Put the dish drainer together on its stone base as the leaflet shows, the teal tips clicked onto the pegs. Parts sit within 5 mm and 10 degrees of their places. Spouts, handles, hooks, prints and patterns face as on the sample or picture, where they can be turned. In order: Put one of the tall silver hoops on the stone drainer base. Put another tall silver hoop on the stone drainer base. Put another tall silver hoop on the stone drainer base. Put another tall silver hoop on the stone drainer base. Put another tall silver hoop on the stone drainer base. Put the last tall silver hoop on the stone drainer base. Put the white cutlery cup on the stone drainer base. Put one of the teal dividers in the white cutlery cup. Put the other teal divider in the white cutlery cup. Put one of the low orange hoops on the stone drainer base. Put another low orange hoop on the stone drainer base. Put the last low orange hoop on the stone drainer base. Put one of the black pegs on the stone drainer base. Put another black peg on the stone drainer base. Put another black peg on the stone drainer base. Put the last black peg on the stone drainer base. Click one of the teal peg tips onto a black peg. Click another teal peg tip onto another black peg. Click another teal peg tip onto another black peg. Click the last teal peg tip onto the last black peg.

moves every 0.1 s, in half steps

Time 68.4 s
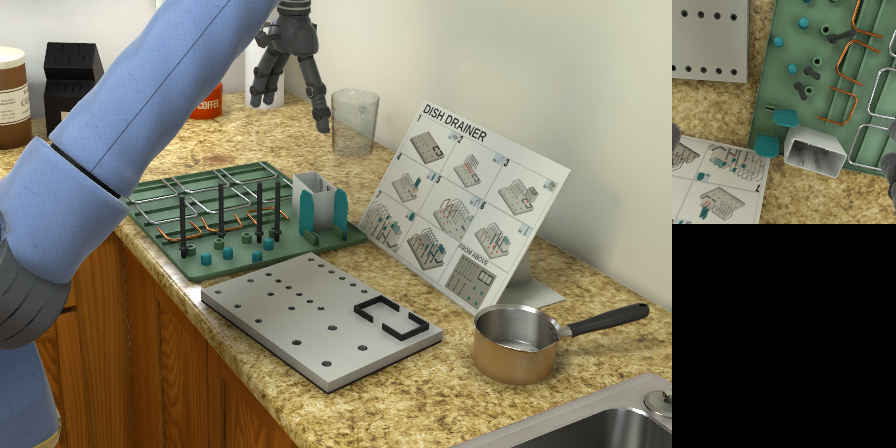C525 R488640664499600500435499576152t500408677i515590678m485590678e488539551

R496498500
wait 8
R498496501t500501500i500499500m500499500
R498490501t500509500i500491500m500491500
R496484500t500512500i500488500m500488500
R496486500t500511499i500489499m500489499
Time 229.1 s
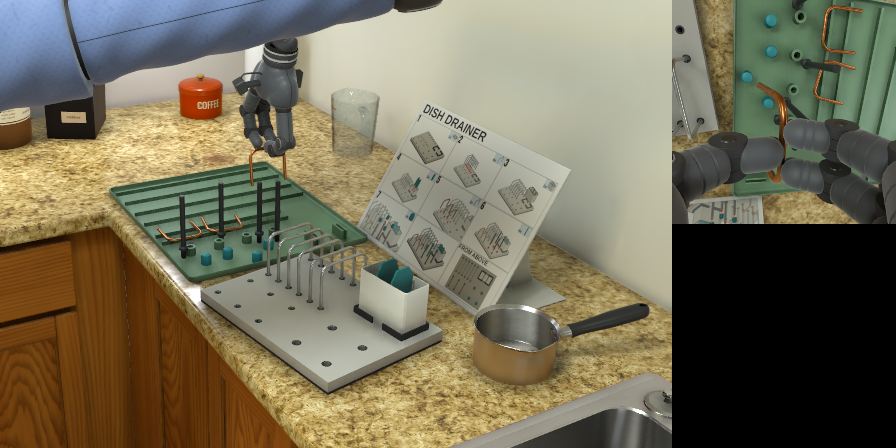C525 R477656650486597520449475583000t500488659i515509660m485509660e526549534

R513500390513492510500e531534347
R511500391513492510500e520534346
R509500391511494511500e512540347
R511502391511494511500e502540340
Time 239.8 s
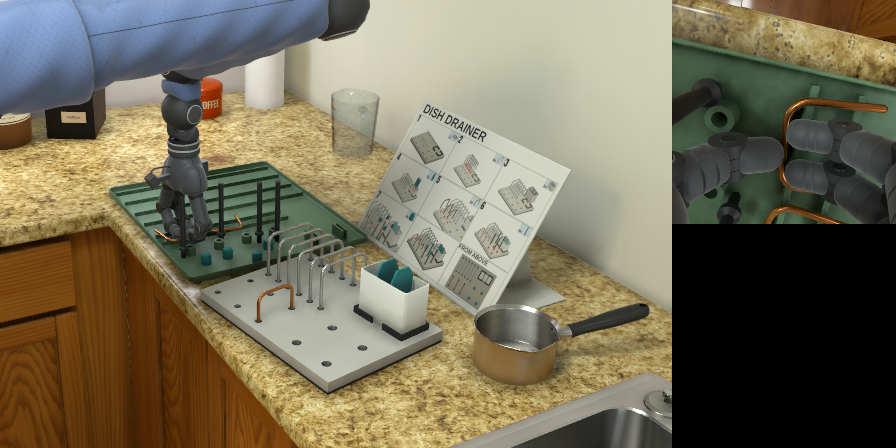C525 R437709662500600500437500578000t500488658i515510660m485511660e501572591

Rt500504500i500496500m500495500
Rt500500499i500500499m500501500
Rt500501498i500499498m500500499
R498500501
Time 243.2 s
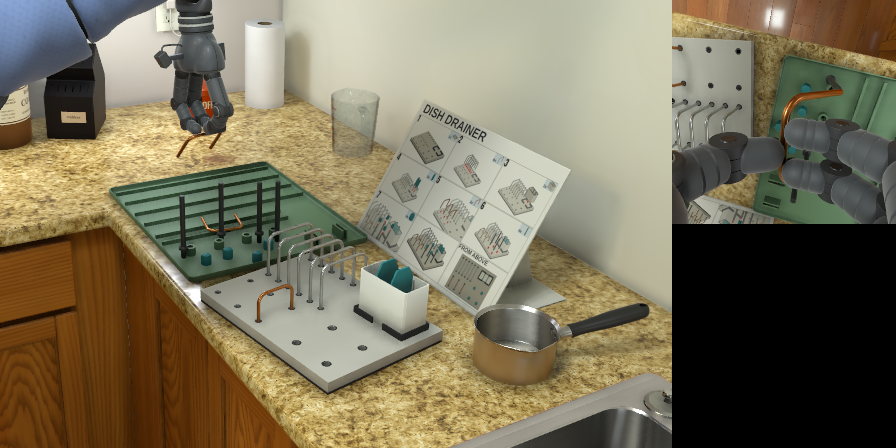C525 R452645638510599489437515577000t500488658i515509661m485510660e502519567

R554498408485498489500e477426464
R553514409485500489500e479446474
R554532413485500489500e490474485
R550544418485500489500t500502500i500497498m500498498e506504493
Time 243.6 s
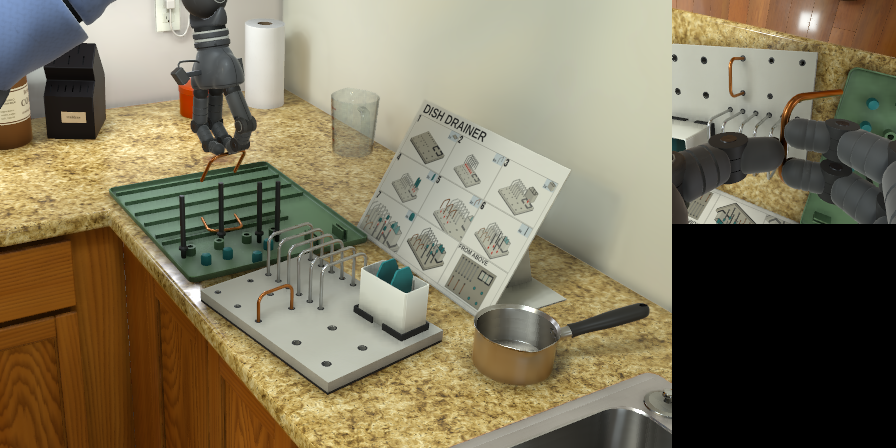C525 R464648619517596479438527574000t500488658i515509661m485510660e498506560

R543560428487500490500e519532504
R537574436488500492500e522546513
R527586449491500493500e522558524
R519592460493500494500e522566530
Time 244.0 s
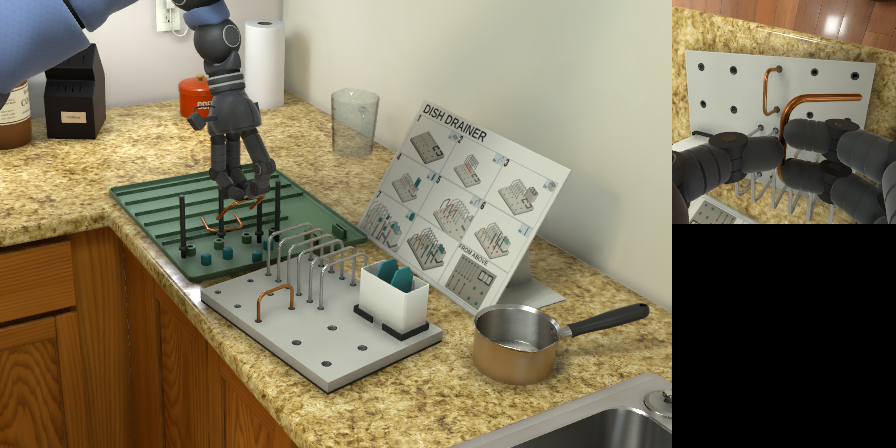C525 R473663605523593471440537571000t500488659i515509660m485509660e502514562

R511590474e524576529
R507584484497498497500e530582523
R501570491e522570519
R500552496e514550514
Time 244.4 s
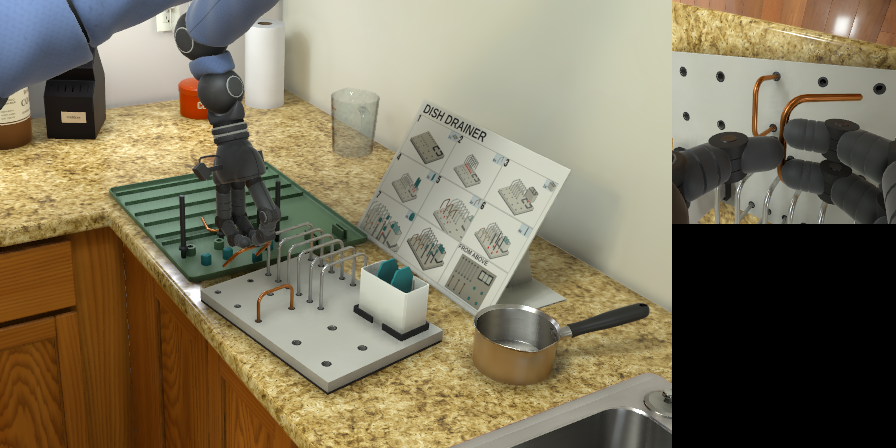C525 R476682601524592469440540570000t500488659i515509660m485509660e507529568

R497532497e509530507
R496516500502500499500e504518505
R496506500
hold
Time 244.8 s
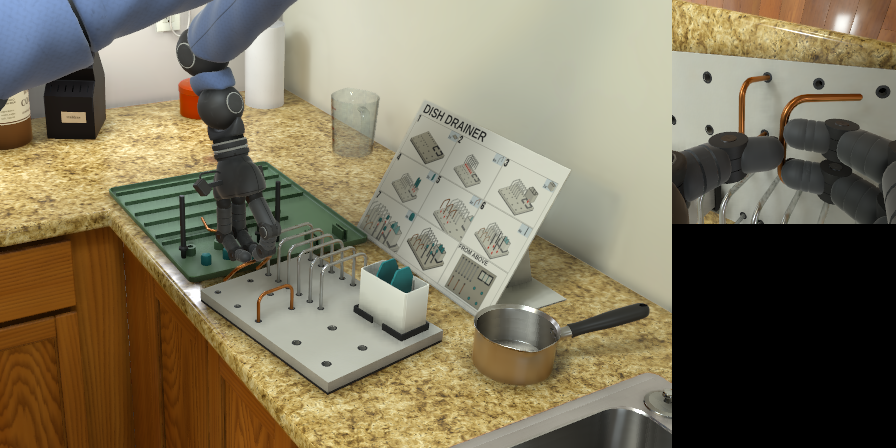C525 R476687601525592469441540570000t500488659i515509660m485509660e507533570

hold
hold
R499500498499500498500
R502502493497500497500
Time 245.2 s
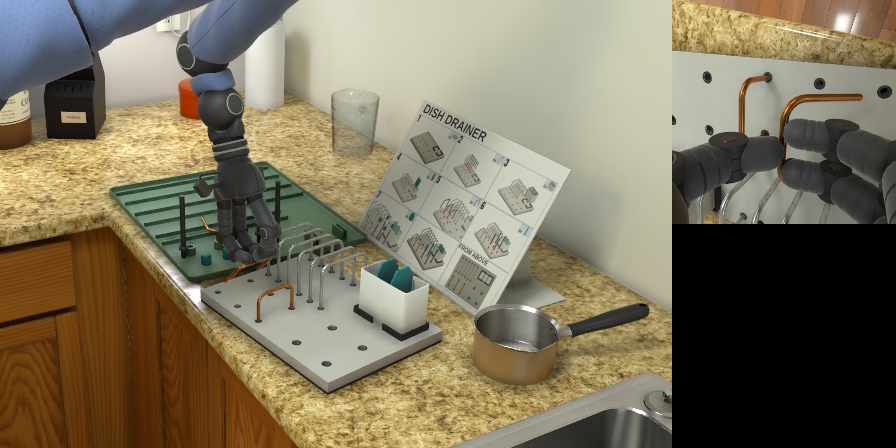C525 R476687600525592469441540570000t500488659i515509660m485509660e507533570

R505504490495500498500
R508506486494500496500
R512510480493500492500
R513512478491500493500
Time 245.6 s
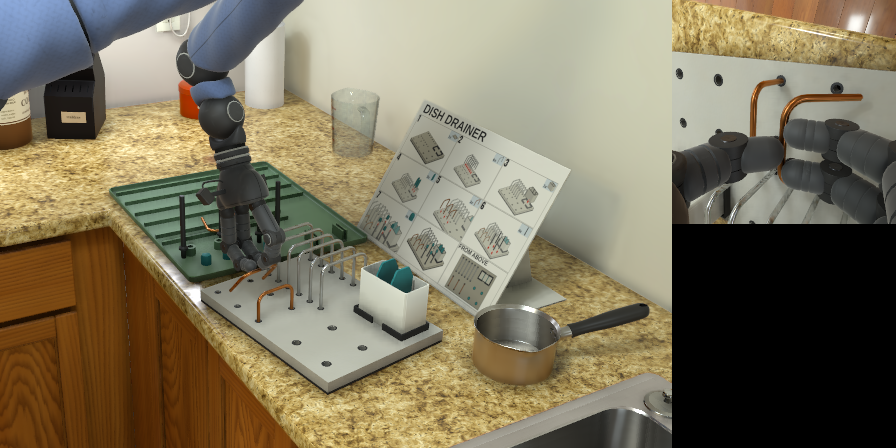C525 R479690597529589464442546568000t500488659i515509660m485509660e506535572

R510512481491500493500
R509510484493500494500
R506506487496500495500t500503498m500499500
R503500492497500497500
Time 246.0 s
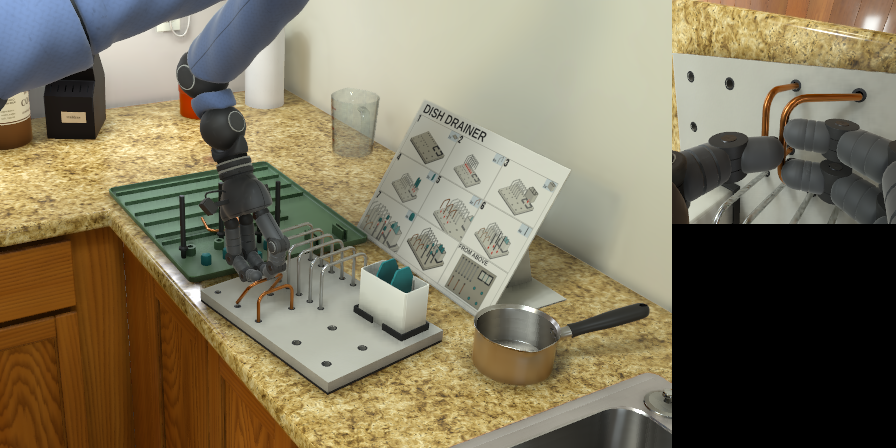C525 R481692593531586460444551566000t500488659i515509660m485509660e505538575

R499498496
hold
hold
hold
R496496501501502497500
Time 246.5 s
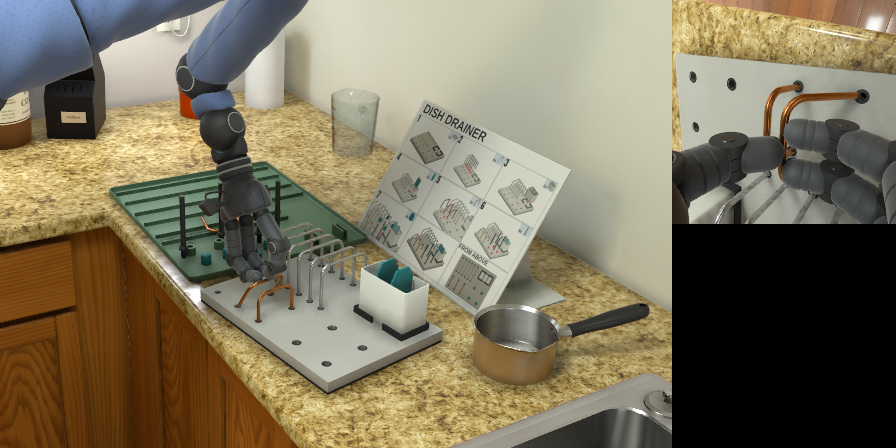C525 R481692593532586460444551565000t500488659i515509660m485510660e505538576

R495496504
R494498502
R494502502
R496504501
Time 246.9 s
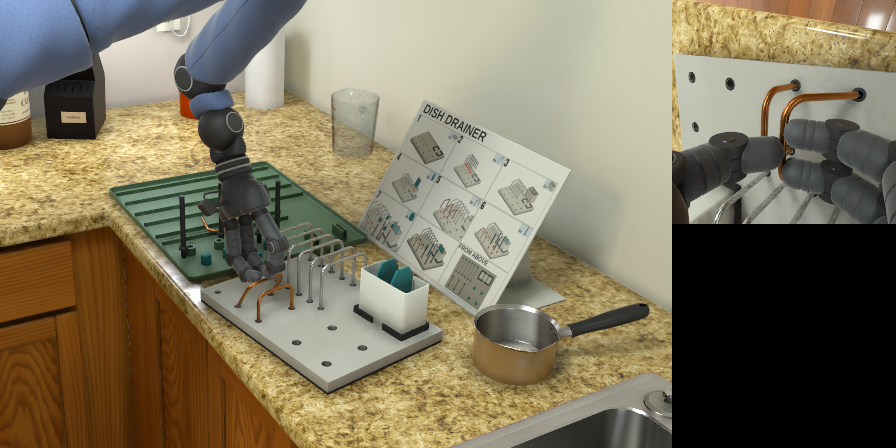C525 R481692594532586460445552566000t500488659i515509660m485510660e505539577

R494504502
hold
R493498503
R488494509e496496506
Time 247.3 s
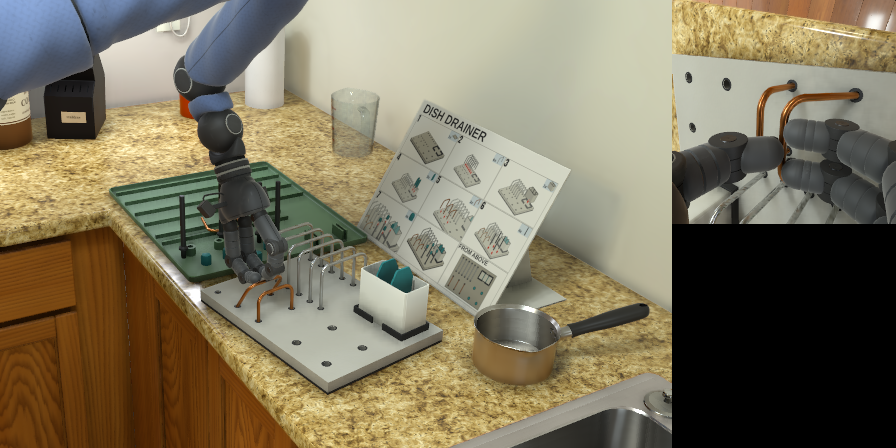C525 R480693594532586460445552566000t500488659i515509660m485509660e504539578

R485490517e490494513
R480488521e489496515
R480488521e492496512
R481492518e491500514
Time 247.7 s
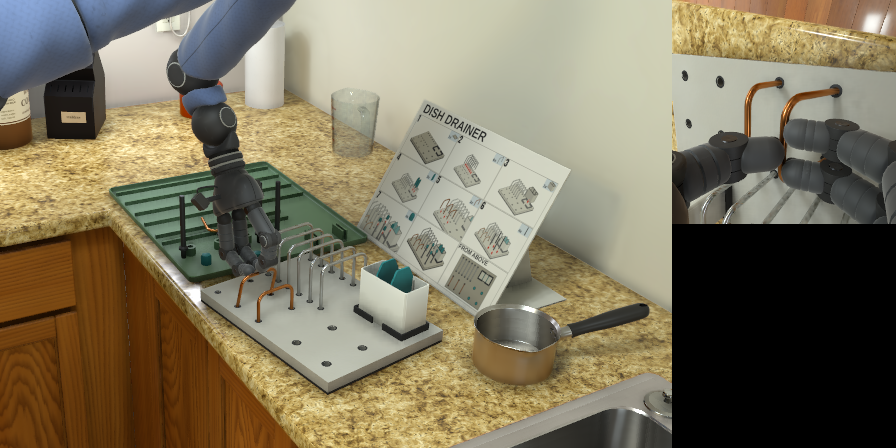C525 R477691598532586460445552566000t500489659i515509660m485509660e501538581

R483494517
R485496512
hold
hold
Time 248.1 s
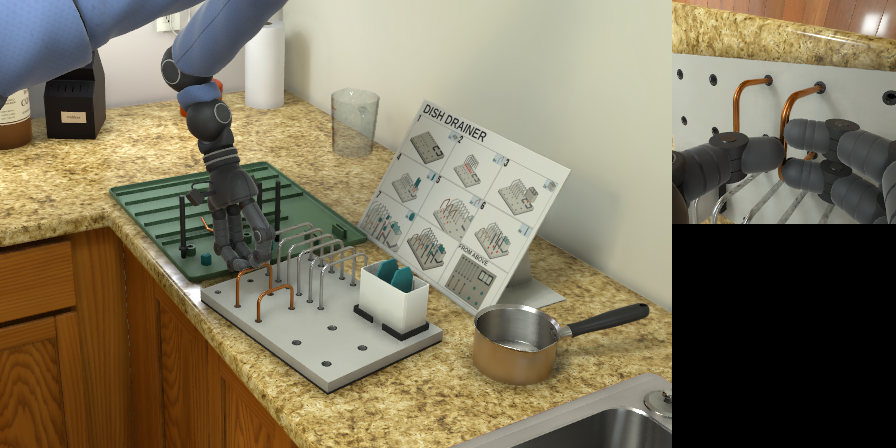C525 R475691601532586460445552566000t500489659i515509660m485510660e500538584

hold
R499498498506500504500t500504497i500496498m500497498
R499500498513500510500t500506496i500495497m500496497
R499502496519500516500
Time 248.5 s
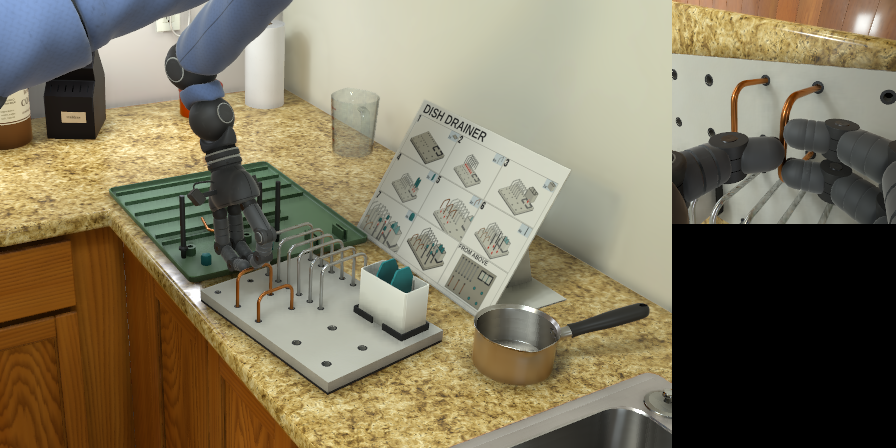C525 R475691601530587462444549567000t500489659i515509660m485509660e503537579

R499504496524500518500m500496498
R499506496524500518500
R499506496522500517500e560526395
R497512499518500514500e553544409
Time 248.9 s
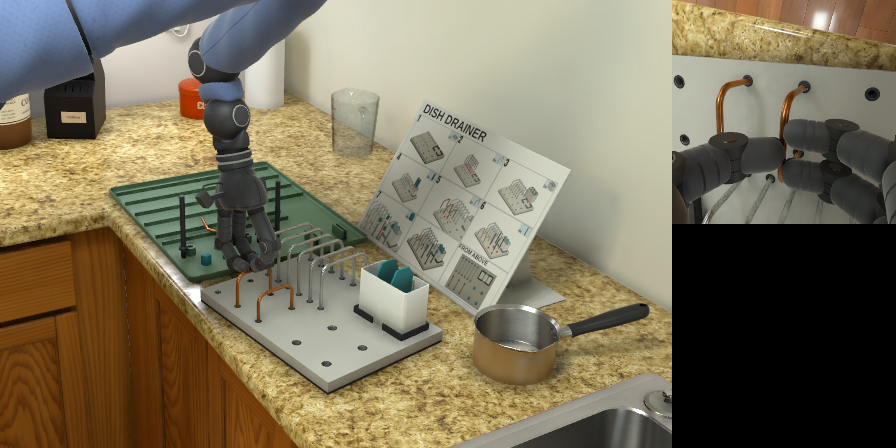C525 R475692601518596478439528574000t500489658i515509660m485509660e515539559

R497518499513500510500e540550433
R497520499507500506500e528548457
R497516499506500504500e521542466
R497510499e516530475
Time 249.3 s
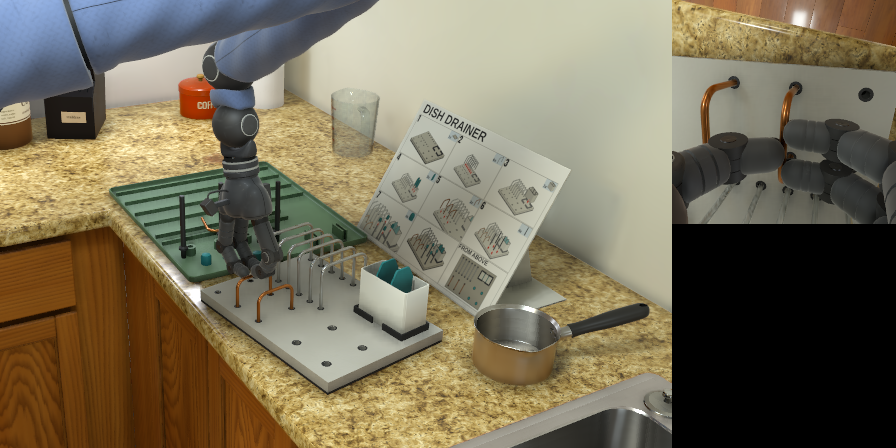C525 R475695601513598485438520576000t500489658i515509659m485509659e521546549

R497508499
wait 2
Rt500503499i500497499m500498499
R497506499t500501500i500499500m500500501
R497504499t500499500i500502500m500502500
R497502499t500497500i500503500m500503500
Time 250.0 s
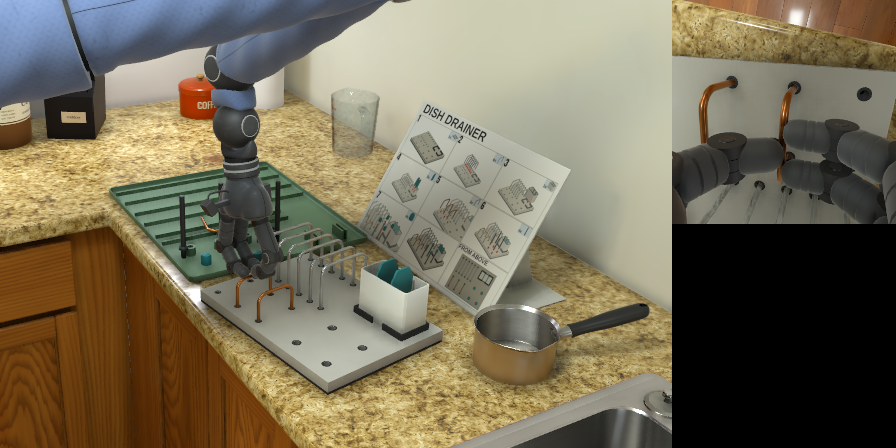C525 R475695601512598486438519576000t500488657i515509659m485509659e522548547

R497494499t500496500i500505500m500505500
R496484500t500493501i500508500m500507500
R495468504t500495501i500506501
R494458511i500504501m500504501
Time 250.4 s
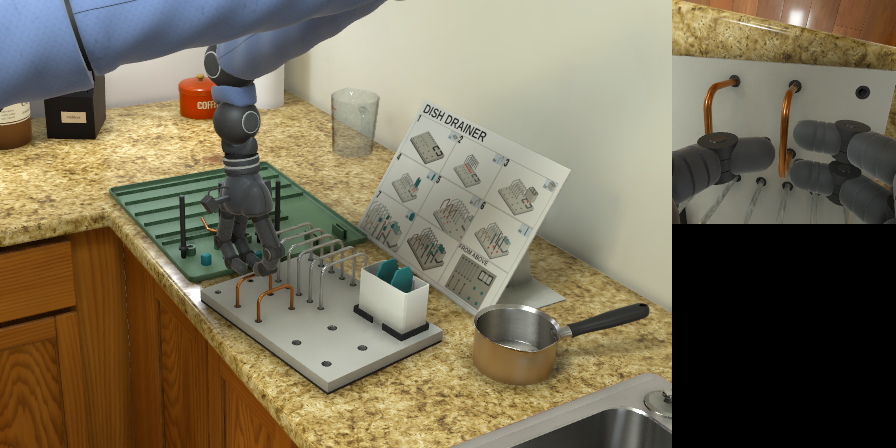C525 R475692601512598486438519576012t500481658i515516659m485516659e522546546

R490452525500502500500
R485450540e487470516
R482450558501502502500e481470529
R480452574503502501500e477474539
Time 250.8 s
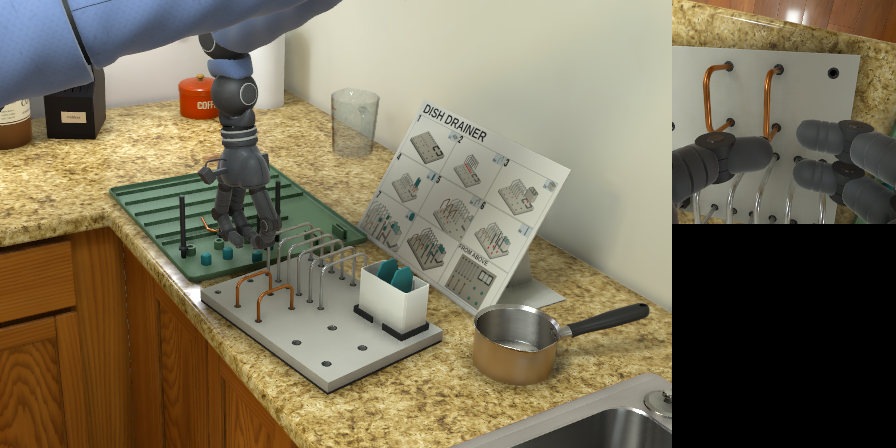C525 R473682609511598486438518577014t500481658i515517660m485518660e519539550

R478458586503504501500e474478549
R474464594503504503500
R472462599503504503500
R471464597505504502500
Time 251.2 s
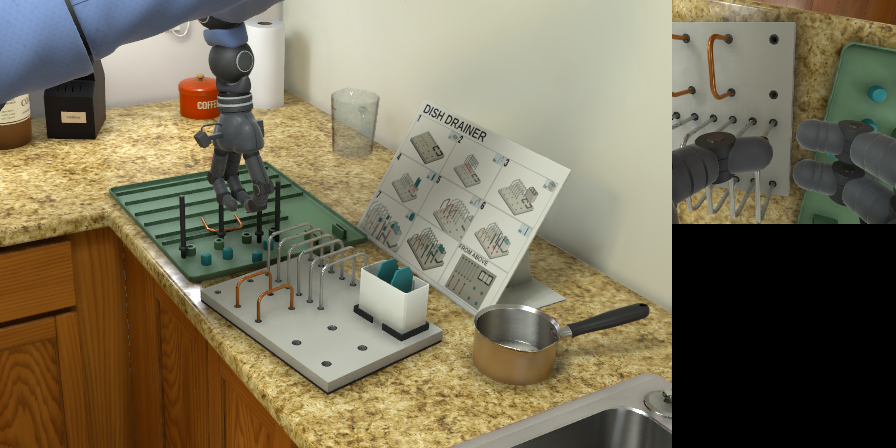C525 R468674629509599487440515579015t500481658i515518660m485518660e512535562

R472464594e466488556
R473466596505502502500e464488557
R474470598505504502500
R473480596
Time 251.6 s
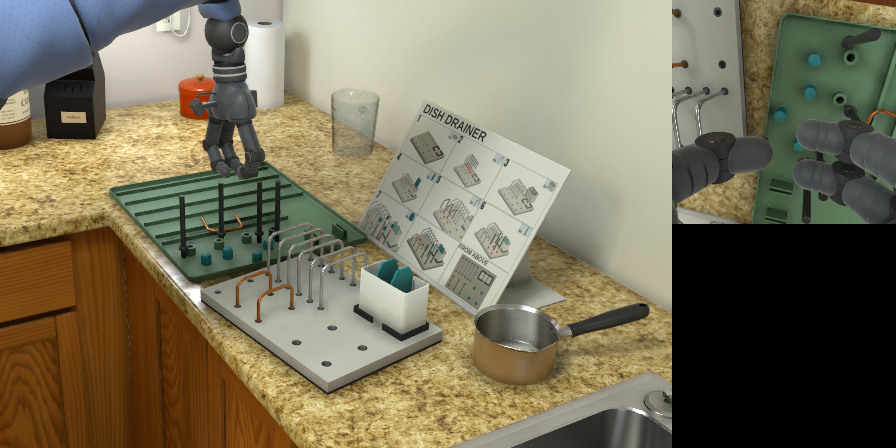C525 R463668650507599490442512580015t500481658i515518660m485518660e504533574

R475498591503504501500
R476516582503504503500e469526557
R481538567505502502500e475536551
R484554553
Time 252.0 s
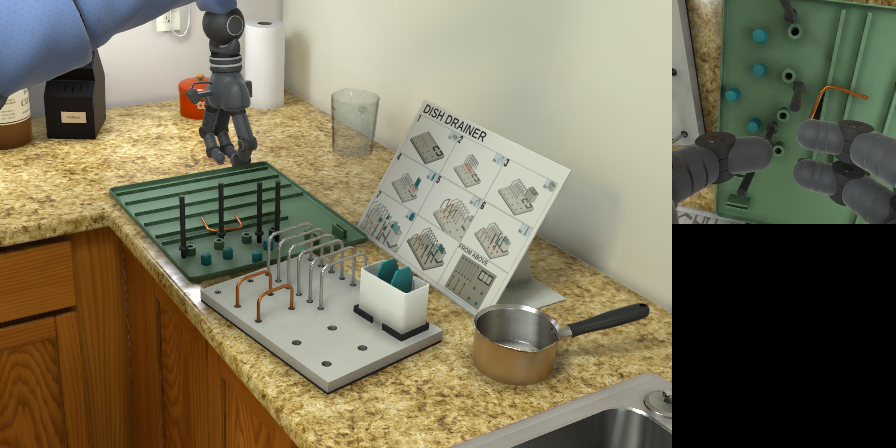C525 R459671668505599491444510582015t500481658i515518660m485518660e497537587

R488568537
R492572524504502499500
R494572511e498554522
R495570504e498548518
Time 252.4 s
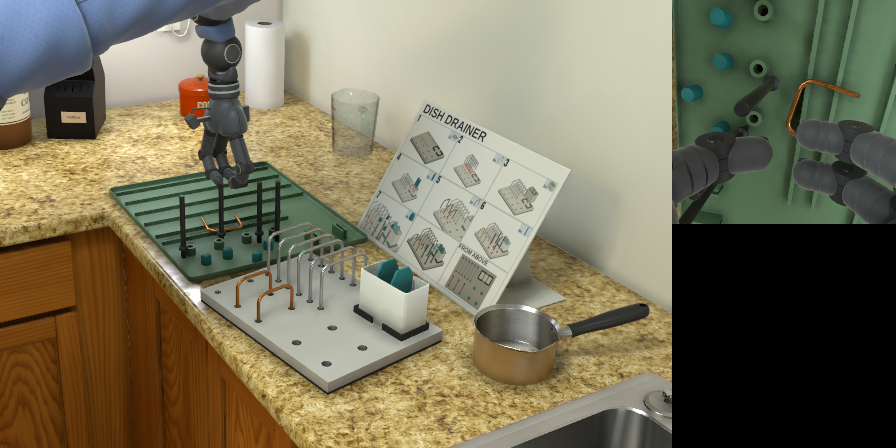C525 R457684674505600492444510582015t500481658i515518660m485518660e494548594

R496562500e501544513
R497554499e500540511
R497542499
R497534499
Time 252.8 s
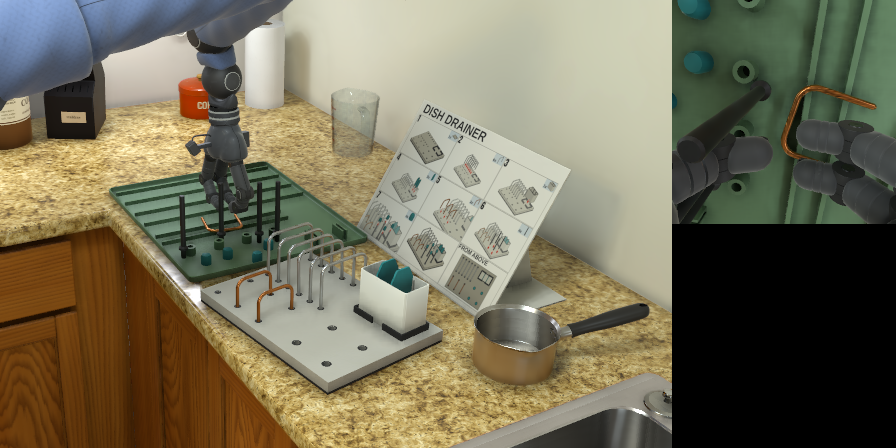C525 R457699674505600492444509583015t500481658i515518660m485518660e494555597

R496522501
R497514499
hold
hold
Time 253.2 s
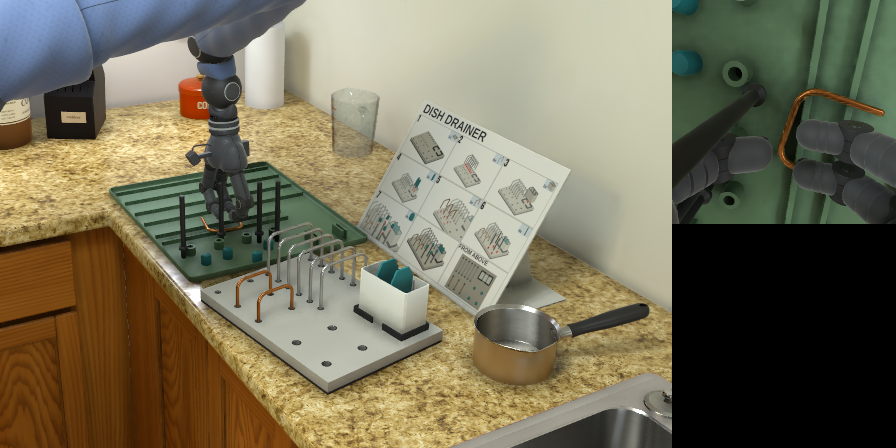C525 R457703674506600493444509583015t500481658i515518660m485518660e494558598

hold
hold
R496506500
R496516501
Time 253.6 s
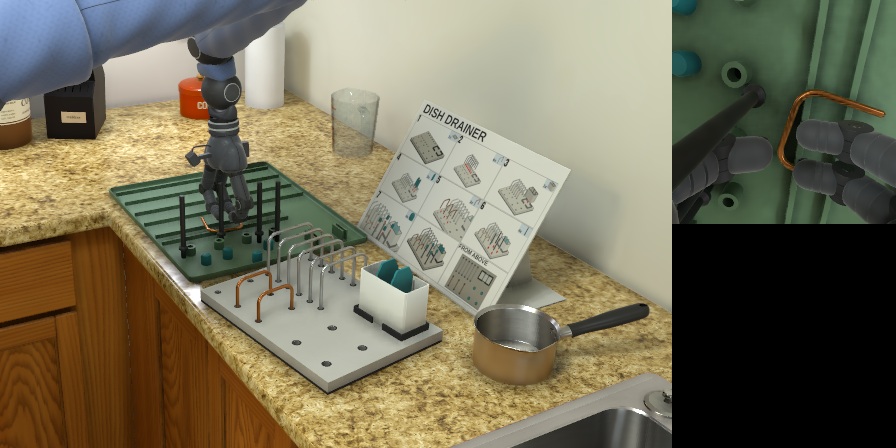C525 R457704674505600493444509583015t500481658i515518660m485518660e494559598

R496522500
R497520499501500502500
R497518499
R498512501500500500500
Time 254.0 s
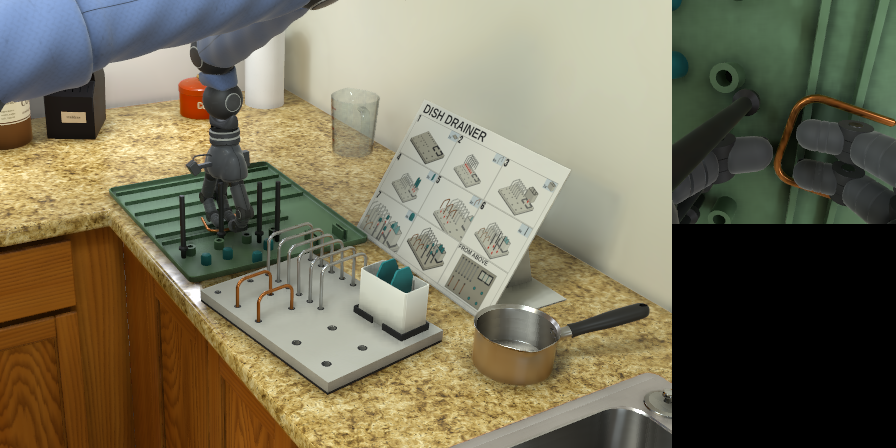C525 R457708674504600493444509583015t500481658i515518660m485518660e494562598

R496506501
hold
R497498499
Rt500506500i500496500m500495500
hold
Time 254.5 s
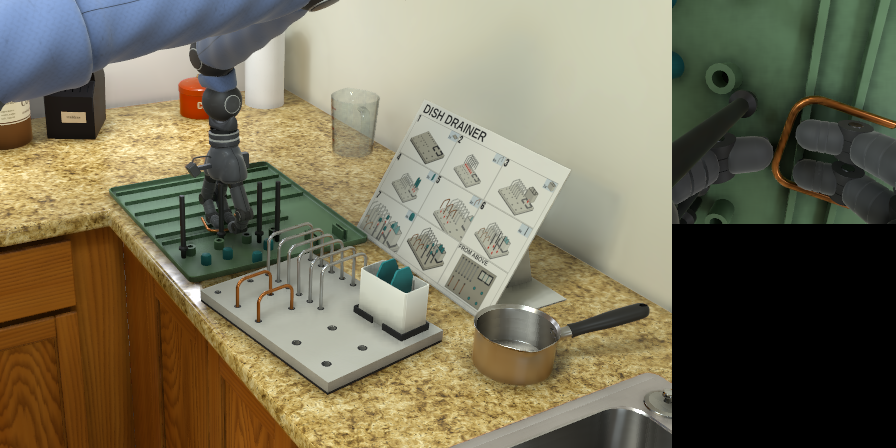C525 R457709674505600493444509583012t500482658i515517660m485517660e494563599

Ri500496500m500495500
R497500499t500499500i500496500m500495500
Ri500496500m500495500
Ri500496500m500495500
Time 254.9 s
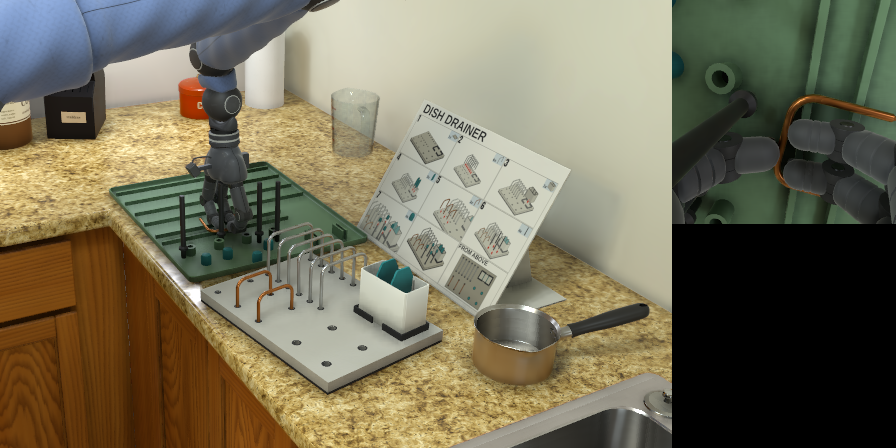C525 R457709674505600493444509583004t500485658i515511659m485510660e494563599

Ri500496500
Rt500501500i500501500m500501500
Rt500503499i500499500m500500499
R497500499
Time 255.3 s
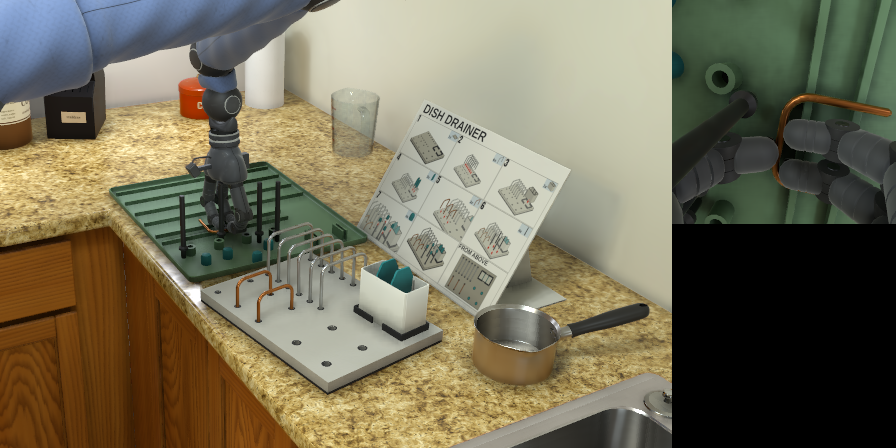C525 R457709674505600493444509583001t500485658i515509659m485508659e494563599

Rm500499500
hold
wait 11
R497492499
R497482499
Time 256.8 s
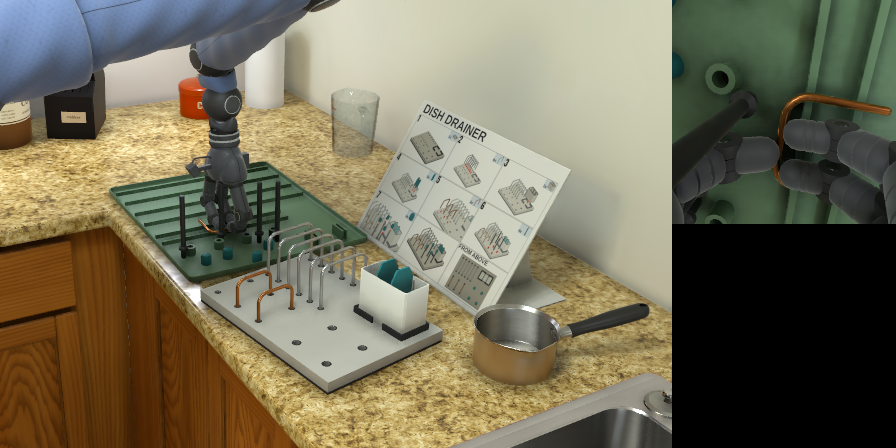C525 R457709674505600493444509583001t500485658i515509660m485508660e494563598

R498468501e497478499
R497454499
R496438500t500502500m500498499
R497426497
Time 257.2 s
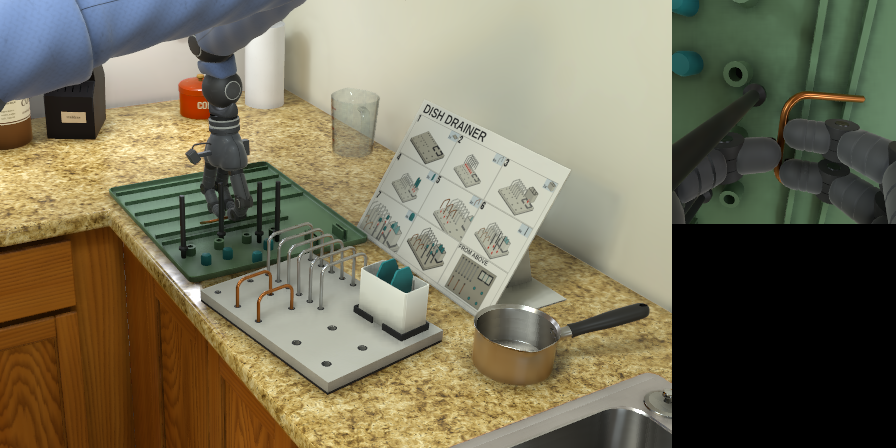C525 R457700674505600493444509583000t500486658i515509660m485508660e494557597

R497418499i500498499m500498499e501454487
R497412499t500502499e498448488
R497408499i500499500m500499500e497446486
R497402499m500499500e496444484
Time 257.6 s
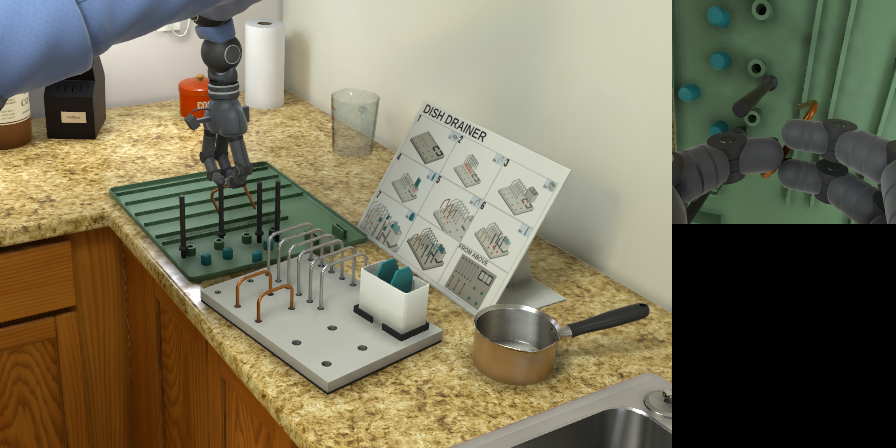C525 R457685674505600493444508582000t500488658i515508659m485507659e495545593

R497398497m500499500e493442483
R497398493497500499500e493442481
R498400488t500501500e491444482
R500408478495500498500m500499500e490444480
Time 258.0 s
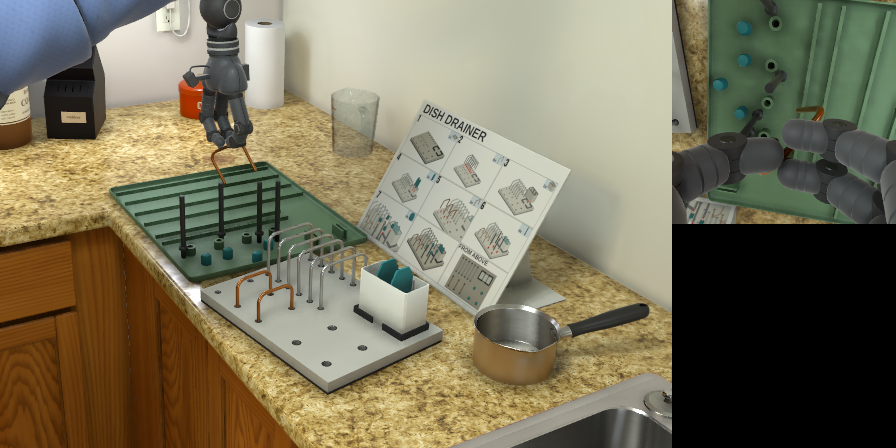C525 R457661673505600493444509582000t500488658i515507659m485506660e494531588

R503430463492498495500i500499500e477432485
R506452448489498494500m500498500e474434489
R507480435488498492500e484458491
R509506424485496489500
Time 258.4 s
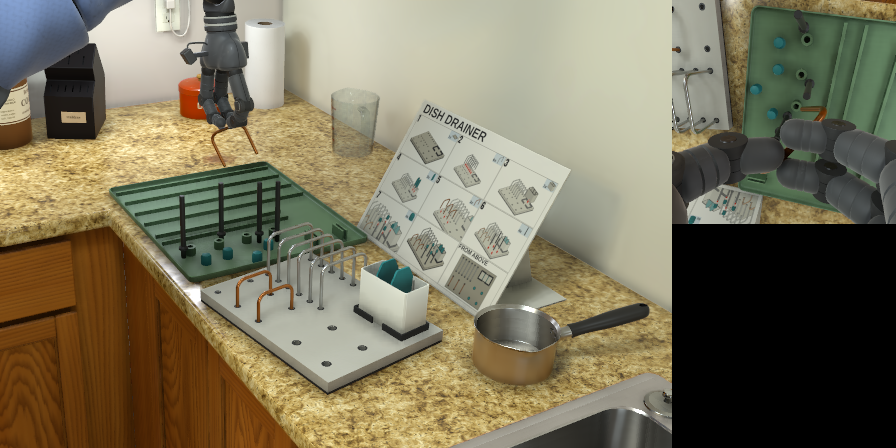C525 R459651662510599487444517581000t500488658i515507659m485506660e490518583

R512530414483496489500t500501500
R512542410482496488500
R511550408482496488500e488498513
R511552406482496488500t500502499e474486521
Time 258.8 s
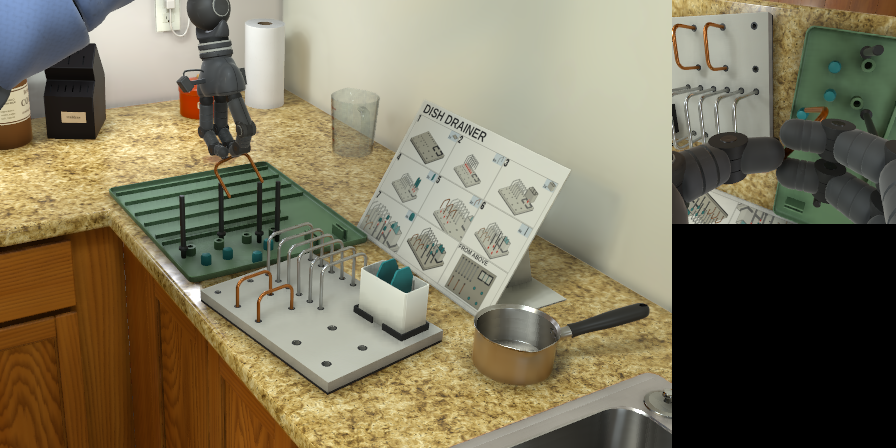C525 R462659643518595476443530576000t500488658i515507659m485506660e490518583

R509550406482496488500i500499500m500498499e483500522
R510552408482496488500e497524520
R510558415485496489500e502538523
R512560425486496491500e503544525
